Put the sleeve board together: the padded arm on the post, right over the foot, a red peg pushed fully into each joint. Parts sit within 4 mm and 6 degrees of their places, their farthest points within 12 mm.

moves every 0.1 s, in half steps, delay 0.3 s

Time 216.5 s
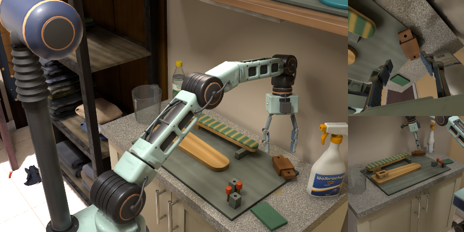C531 R591689516503595468600499506078e520619484

hold
hold
hold
R498508499
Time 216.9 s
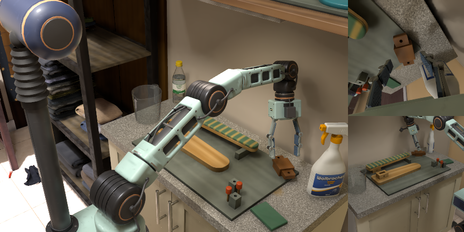C531 R595694516506594466598500518078e522624485

R500516497
R501526496
R500534493
R500536493
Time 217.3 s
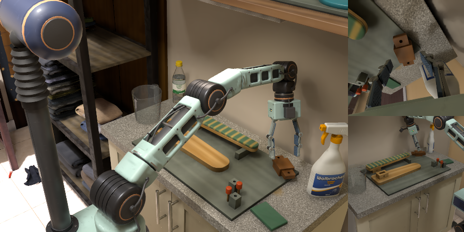C531 R595695516507594466598499518078e522623485

R501532496
R501524496
R501518496
R501508498
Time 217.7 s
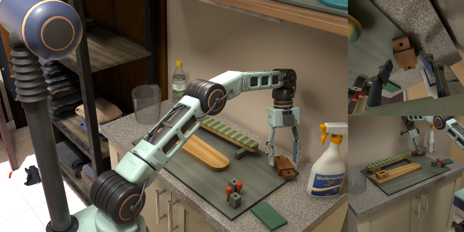C531 R595702515507594466598499518078e522623485

hold
hold
hold
R500500500500500500460
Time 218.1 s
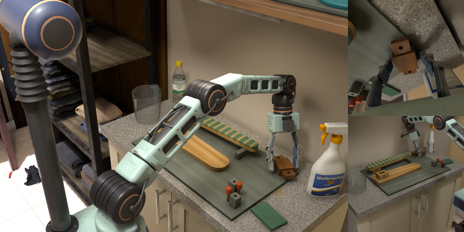C531 R595706514507594466598499518078e522624485

R500500500500500500460
R500500500500500500460
R500500500500500500460
R500500500500500500460
R500500500500500500490
